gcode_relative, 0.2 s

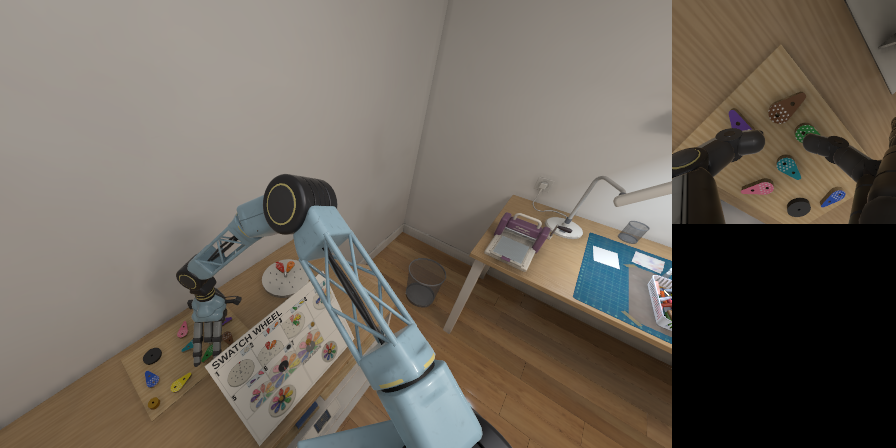R 605 498 868, -8 2 -100, -99 11 8, 42, tips 0 -34 158, 30 124 157, 0 32 160, -30 125 157. Base. Camera 24 188 1757, 77 -15 -63, -19 -98 0

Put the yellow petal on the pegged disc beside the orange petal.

G91 G1 X-41.3 Y34.9 Z0.4 A0.0 B-0.2 C13.9 S42.1
